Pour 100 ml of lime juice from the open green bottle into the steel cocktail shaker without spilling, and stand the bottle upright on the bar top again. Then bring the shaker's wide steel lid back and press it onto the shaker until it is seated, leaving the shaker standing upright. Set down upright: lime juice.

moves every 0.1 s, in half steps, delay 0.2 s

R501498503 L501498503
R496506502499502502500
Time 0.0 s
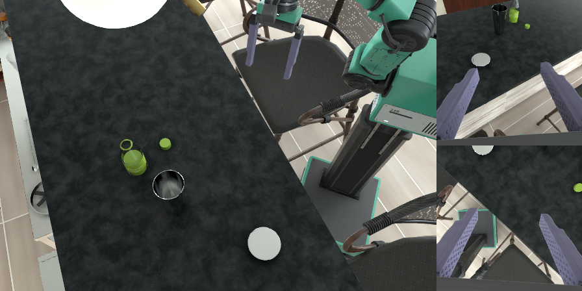C562 R525657386491595470413507549080e596634396 L619672326412543521515483597080e709707322

R486516501498504503500
R468534500496508507500
R448554498493514512500
R438568496491518516500e494516462 L501500503
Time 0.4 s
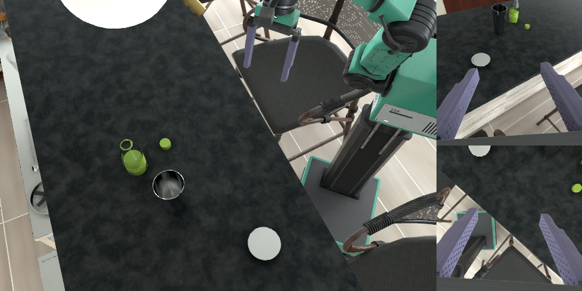C562 R523660386489595470414506550080e597634396 L619672326412543521515483597080e709707322

R430572497490520517500e490518457
R426574496490522517500
R428576497490522517500
R427578499489522519500
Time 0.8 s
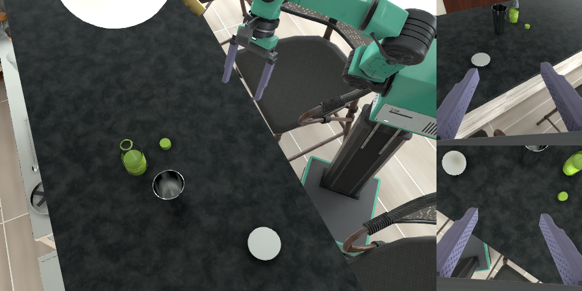C562 R509675385475591466421501561080e595637389 L619672326412543521515483597080e709707322

R427576499489522519500
R427576499489522519500
R428576497489522519500
R428574497489522519500
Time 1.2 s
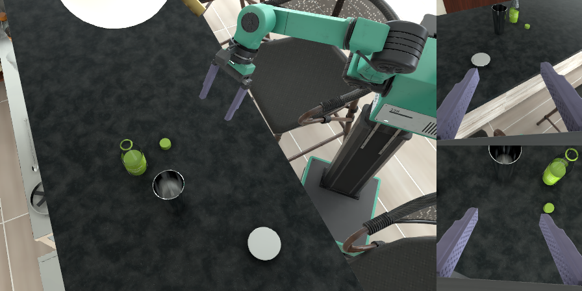C562 R493692384458584464432497573080e590639385 L619672326412543521515483597080e709707322

R427574499489522519500
R427574499489522519500
R428574500490524517500
R428576500490524517500
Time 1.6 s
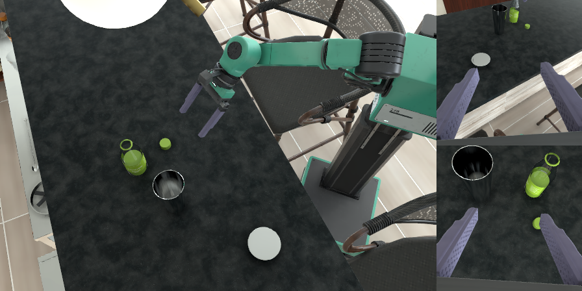C562 R477708383443574465444496583080e581642383 L619672326412543521515483597080e709707322

R428576497489522519500
R429574498491522520500
R428574500491522520500e447596460
R431572499489522519500
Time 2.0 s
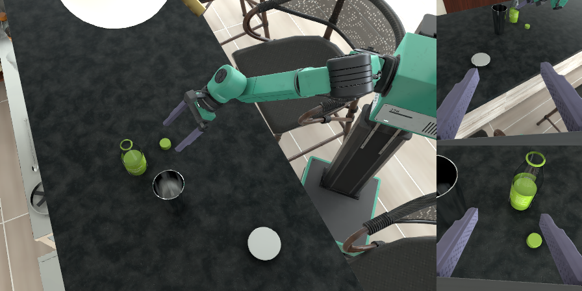C562 R461725382429564471459497591080e568652378 L619672326412543521515483597080e709707322

R435566501490520517500
R450554503492516514500e477608475
R466534503494512510500e497610473
R483516497496506507500e510594475
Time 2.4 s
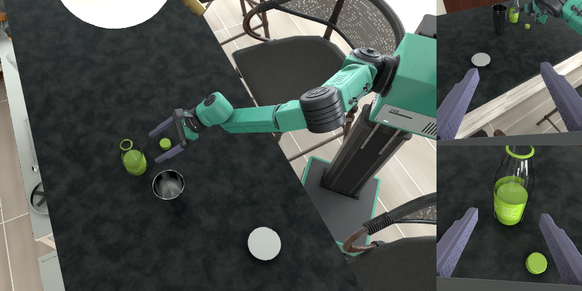C562 R446740382418554478474499596080e558673371 L619672326412543521515483597080e709707322

hold
hold
hold
hold
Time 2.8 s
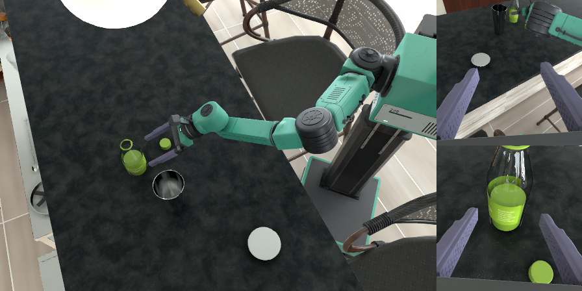C562 R443744382416550481478500597080e558690367 L619672326412543521515483597080e709707322

hold
hold
R503498502
hold
hold
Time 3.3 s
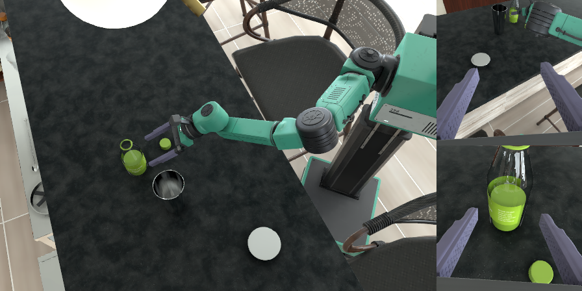C562 R443744382416550481478500597080e558690367 L619672326412543521515483597080e709707322

R501498503
R493504500e496518500
R485512498e494532506
R471518495
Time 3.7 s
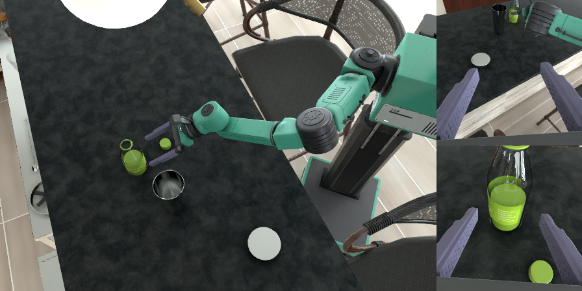C562 R443744382416550481478500597080e558690367 L619672326412543521515483597080e709707322

R457520491
R450518490
R452516491
R458510492
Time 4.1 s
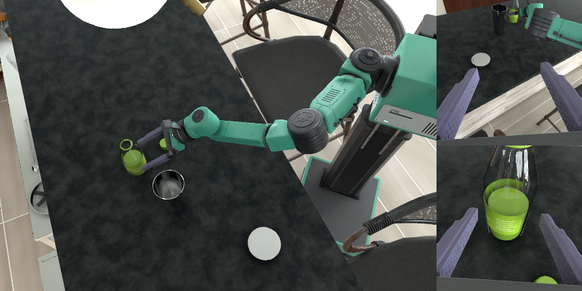C562 R435749380416550481478500597080e554697371 L619672326412543521515483597080e709707322

R466506494
R475502495
R483498497
R494496499
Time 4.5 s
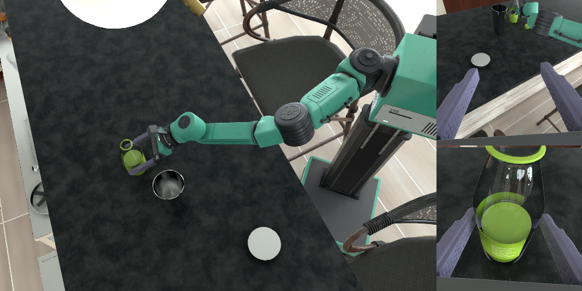C562 R426752378416550481478500597080e547701378 L619672326412543521515483597080e709707322

R500496500
hold
R503498502500500500460
R503496502500500500460
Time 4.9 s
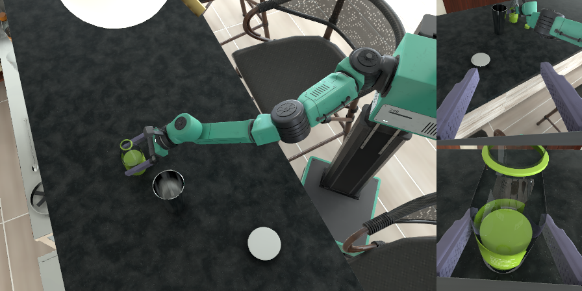C562 R424752378416550481478500597080e545702381 L619672326412543521515483597080e709707322

R502496501499500502460
R502496501499500502490
R504496500500500500490
R504496500500500500490
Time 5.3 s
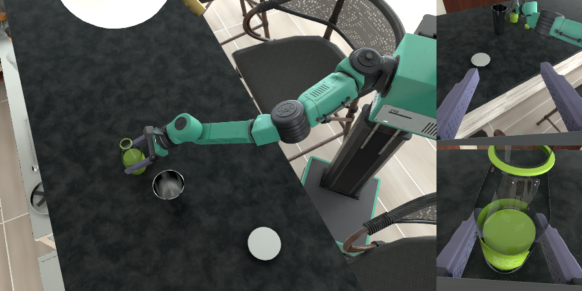C562 R424752378416550481478500597065e545702381 L619672326412543521515483597080e709707322

hold
hold
hold
hold
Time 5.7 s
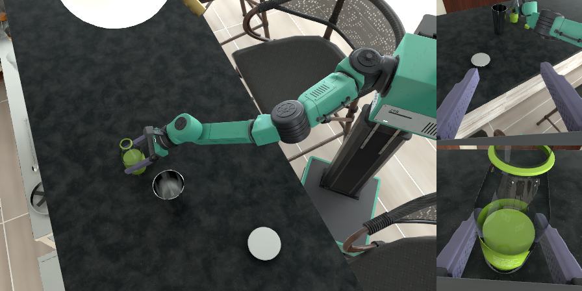C562 R424752378416550481478500597065e546702381 L619672326412543521515483597080e709707322

hold
hold
R506494501
hold
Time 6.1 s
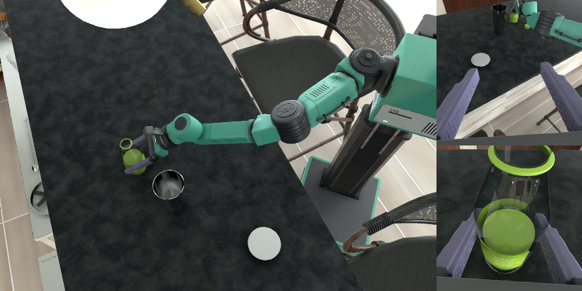C562 R424752378416550481478500597065e546702381 L619672326412543521515483597080e709707322

hold
hold
R506480501
R508464502502500501500e503470490
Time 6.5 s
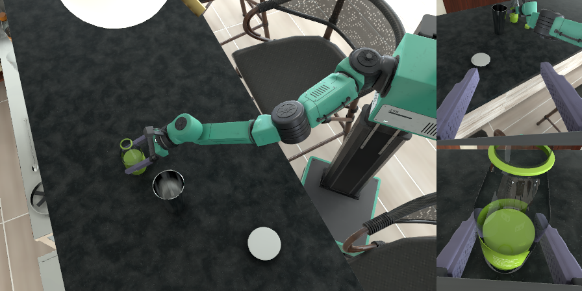C562 R424752377416550481478500597065e546702381 L619672326412543521515483597080e709707322

R520450502511504502500e513456473
R534444506520506502500
R547454506529510503500
R554470510533512503500
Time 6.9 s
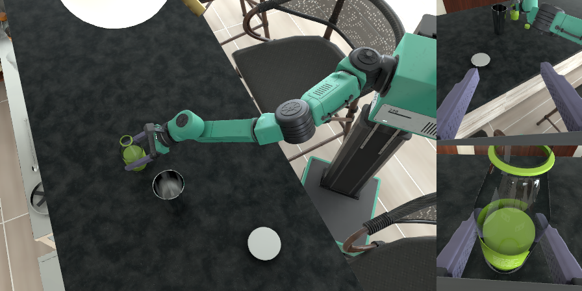C562 R426744378415551485479495598065e547696378 L619672326412543521515483597080e709707322

R556480511535512504500
R555484513535512504500
R555484513535512504500
R556484511536512502500
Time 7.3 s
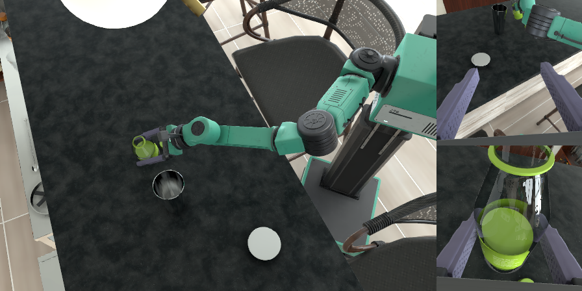C562 R437739380413550504487471595065e559692367 L619672326412543521515483597080e709707322

R556484511537512503500
R556484511536512505500
R552482509535512504500
R546482508536510502500e528472491
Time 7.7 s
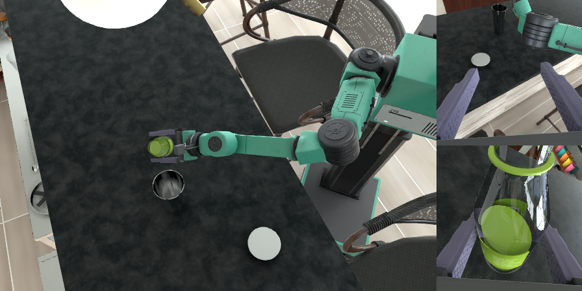C562 R448736382414544524496447585065e570691360 L619672326412543521515483597080e709707322

R537480508538508501500e518468497
R529478505537506500500e509472501
R518478501535502499500e501478503
R508478498532500500500e491486504
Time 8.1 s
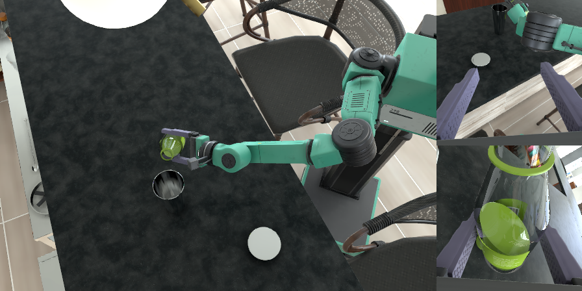C562 R457732383415534541503426567065e578687357 L619672326412543521515483597080e709707322

R503482499523500500500e489496503
R502488501514500499500
R501492503507500500500
R502496504
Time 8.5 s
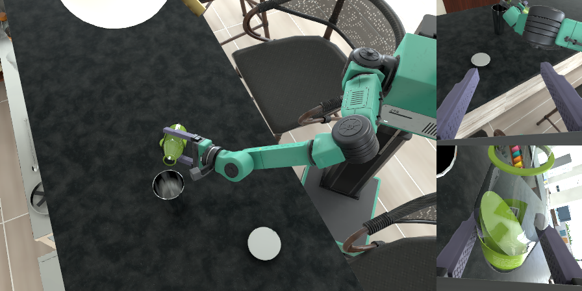C562 R458729382415526547503414551065e578684358 L619672326412543521515483597080e709707322

hold
hold
hold
hold
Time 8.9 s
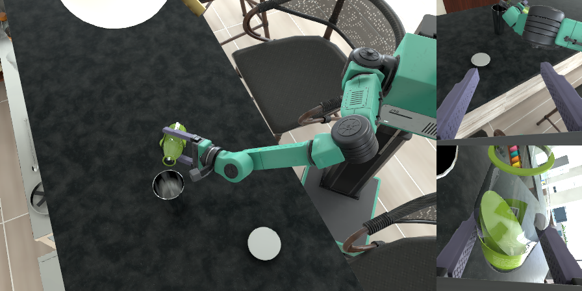C562 R458729382416524548502413549065e577684358 L619672326412543521515483597080e709707322

R502498504
hold
hold
hold
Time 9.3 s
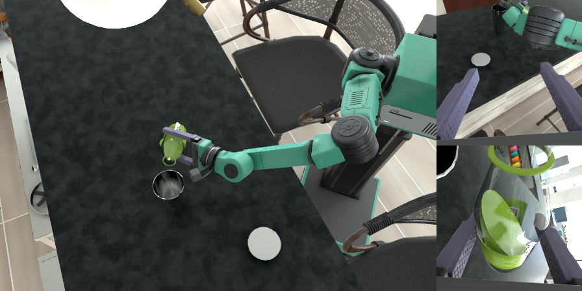C562 R458729382416524548502413549065e577684358 L619672326412543521515483597080e709707322

R502492501509500501500
R500486500517500498500
R501480498526500499500
R503474499533500498500
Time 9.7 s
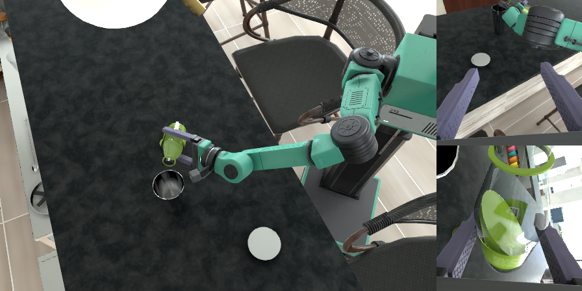C562 R458728382416522549502411545065e577685358 L619672326412543521515483597080e709707322

R502472504536500498500
R502470504535500499500
R502470504535500499500
R503472502533500498500
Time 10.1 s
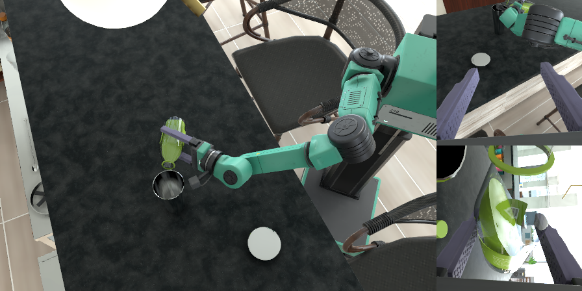C562 R458723382416511553501402522065e576685358 L619672326412543521515483597080e709707322

R503476502526500499500
R503480499518500501500
R503484499512500500500
R503488502507500500500
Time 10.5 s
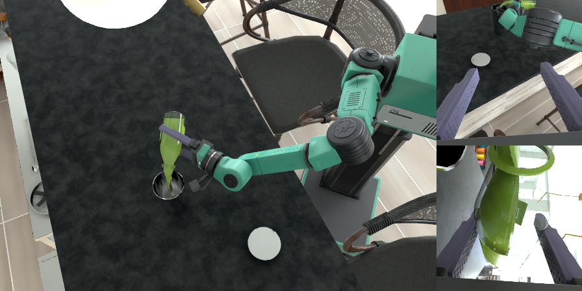C562 R458718382416500554500400500065e575686358 L619672326412543521515483597080e709707322

R502492504504500500500
R503494502504500500500
R502494501
R502494501503500499500
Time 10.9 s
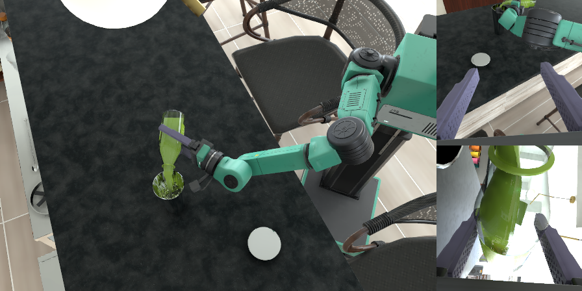C562 R458717382416497554500400494065e576687358 L619672326412543521515483597080e709707322

R503494502
hold
R503494502502500501500
hold
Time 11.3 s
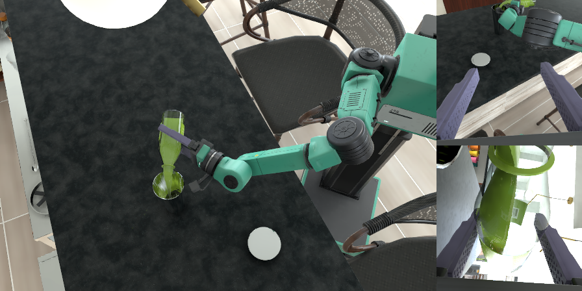C562 R458716382416496554499400492065e575687358 L619672326412543521515483597080e709707322

hold
hold
hold
R502500504498500499500
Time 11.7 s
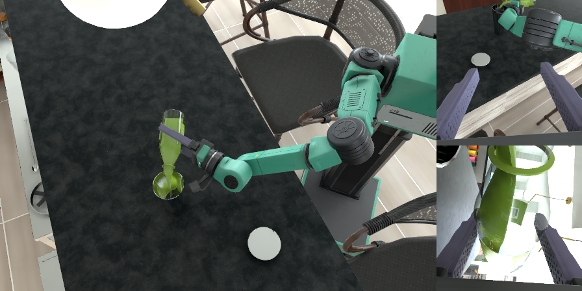C562 R458716382416495554500400491065e576687358 L619672326412543521515483597080e709707322

R501510505488500500500
R503520506476500502500
R501524505468500503500
R502526504464500502500
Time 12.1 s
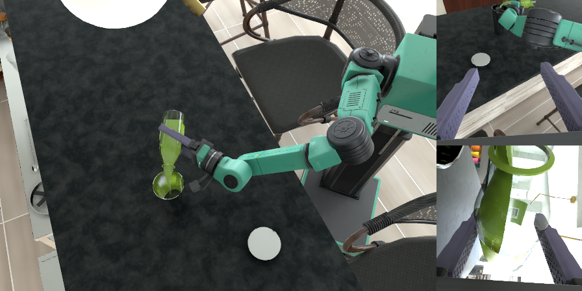C562 R458717382416497554500400495065e575687358 L619672326412543521515483597080e709707322

R503526502462500501500
R503524499462498501500
R502524501462500501500
R502522504462500501500
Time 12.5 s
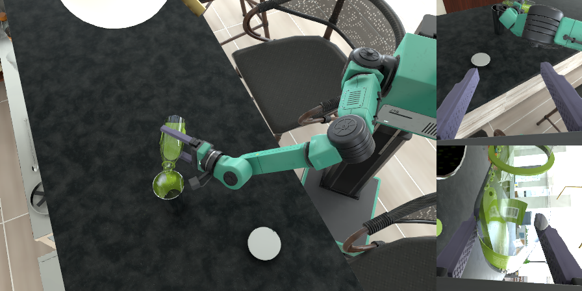C562 R458724382416512553501403524065e575685358 L619672326412543521515483597080e709707322

R503522506464500502500
R503520506464500502500
R499518506465500501500
R494518506465498501500
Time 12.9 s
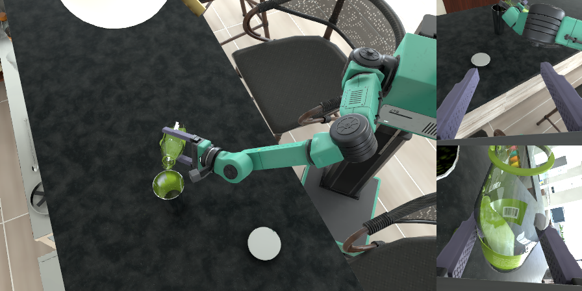C562 R458729383416525547503414550065e576684358 L619672326412543521515483597080e709707322

R486516504465496501500
R478516501466494499500
R468516500466492499500
R460514498466492499500
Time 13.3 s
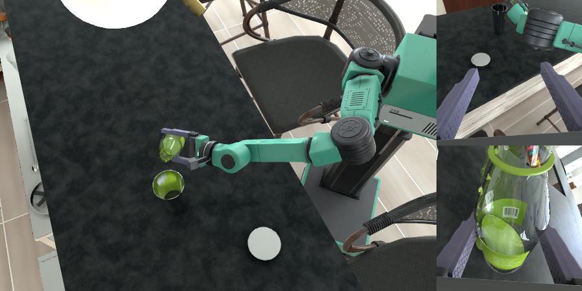C562 R455733383415536537502430572065e577686358 L619672326412543521515483597080e709707322

R456514496467490497500
R453512494467488497500e458528520
R451510493467488497500e448522526
R450510494466488499500e445518531
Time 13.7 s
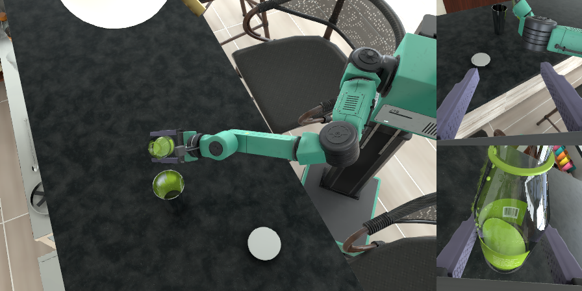C562 R446737382414546521495451587065e571694359 L619672326412543521515483597080e709707322

R452510495466488499500e445516535
R453510494467488497500
R453510494467488497500
R453512494469488498500
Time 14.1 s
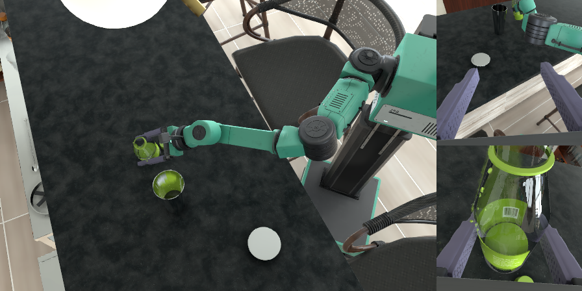C562 R435740380414551501486475596065e560697366 L619672326412543521515483597080e709707322

R461522496472492500500
R471530497478494499500
R487532499488496500500
R499528502
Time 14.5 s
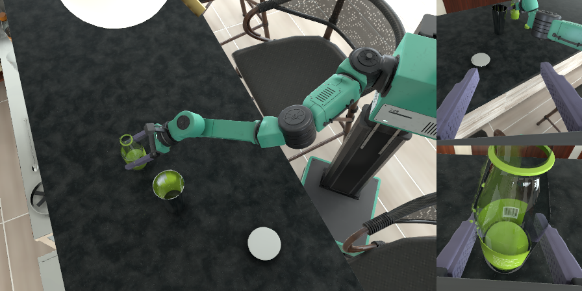C562 R425745378415551484479497598065e549701376 L619672326412543521515483597080e709707322

R506520501
R506510501
hold
R503500502
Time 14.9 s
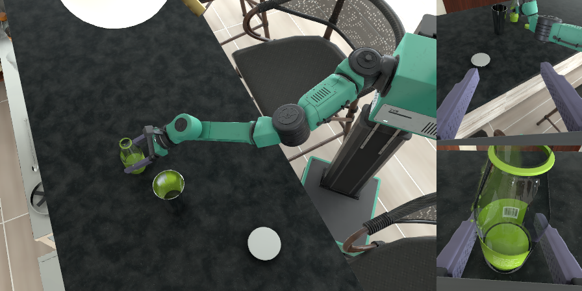C562 R423751378415550481478500598065e547707381 L619672326412543521515483597080e709707322

R503498502
hold
R503498502
hold
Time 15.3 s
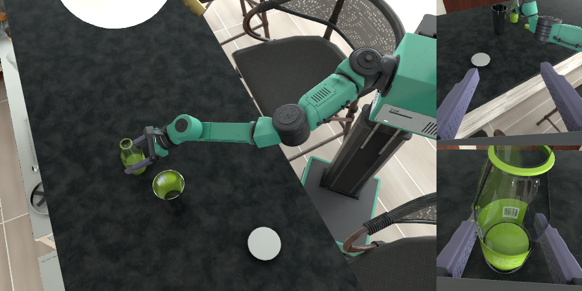C562 R424752378415550481478500598065e547707381 L619672326412543521515483597080e709707322

R503498502500500500500
R503498502500500500515
hold
hold
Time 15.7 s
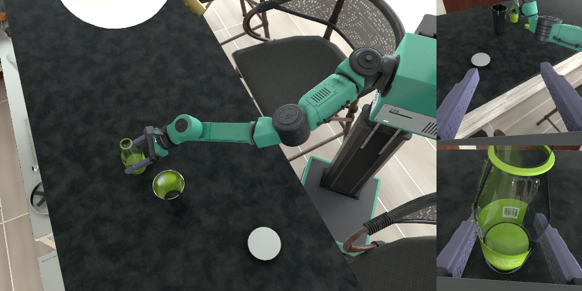C562 R424752378415550481478500598065e547707381 L619672326412543521515483597080e709707322

hold
R508496502
R520494505500500496500
R539488509501500491500e516468468
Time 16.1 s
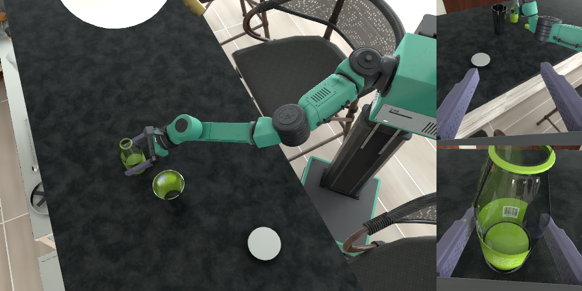C562 R424752378415550481478500598080e547707381 L619672326412543521515483597080e709707322

R563484515504500486500e530452453
R580482518504500481500e535442451
R587480521503500479500
R577482519505500480500
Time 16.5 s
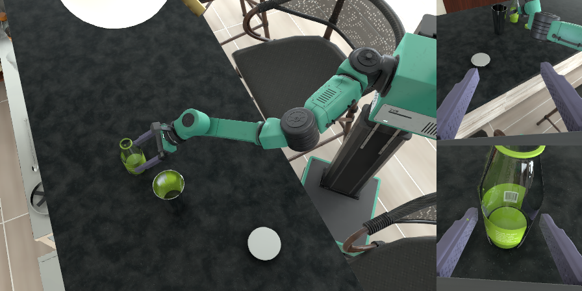C562 R433750380420557482478500598080e551701375 L619672326412543521515483597080e709707322

R554488515504500486500
R530494508501500491500
R511498504
hold
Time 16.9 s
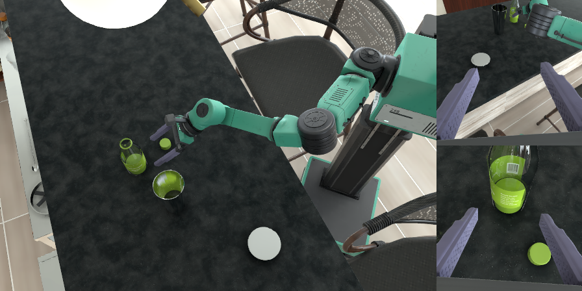C562 R447747383427566483478500598080e558691367 L620672326412543521515483597080e709707322

hold
hold
R503496502
R501492505502500501500
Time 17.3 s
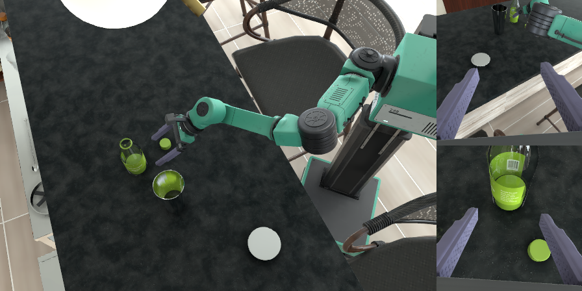C562 R448747383428567483478501598080e558690367 L619672326412543521515483597080e709707322

R497484512502502501500e501506498
R495472520501506503500e502518497
R492460526501508505500e502526497
R492448526502508508500e502528497
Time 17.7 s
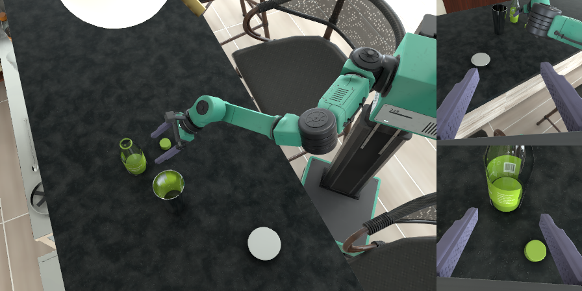C562 R447745385427567484479500598080e558691367 L619672326412543521515483597080e709707322

R492436521502510508500e506534497
R496426511501510510500e508544498
R503418495501508510500e509552501
R510416475500506512500e513554501
